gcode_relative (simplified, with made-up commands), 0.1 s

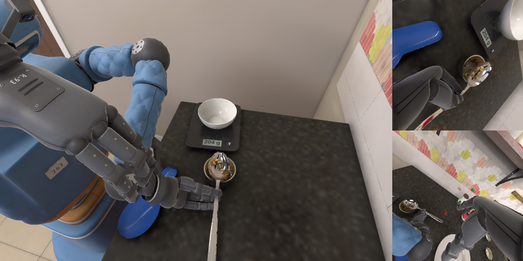R 540 -115 327, 0 0 -100, 100 0 0, 96, tips 17 -13 122, 29 106 124, 6 107 125, -18 107 121. L 653 7 60, 96 24 -16, 23 -26 94, 0, tips 16 -40 123, 24 -53 125, 6 -53 124, -13 -53 120. Camera 720 -222 549, -28 62 -74, 94 34 -6

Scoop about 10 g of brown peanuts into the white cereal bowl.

T2 G91 G1 X-0.9 Y3.3 Z7.9 A0.0 B-0.2 C0.5 S0.4
